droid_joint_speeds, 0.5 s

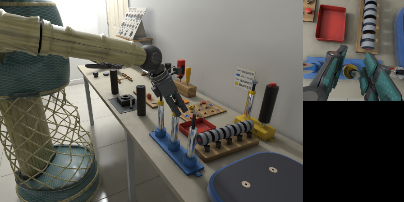R joints 117 65 51 104 88 46 20, 813 -414 203, 47 16 -87, 33 -95 0, 34. Torso joints 600. Base. Camera 755 -1142 561, -6 91 -42, 100 6 0

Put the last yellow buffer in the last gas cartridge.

[0.08, 0.01, 0.02, 0.01, 0.07, 0.09, -0.04, 0.72, 0.000, 0.000, 0.000, 0.000]
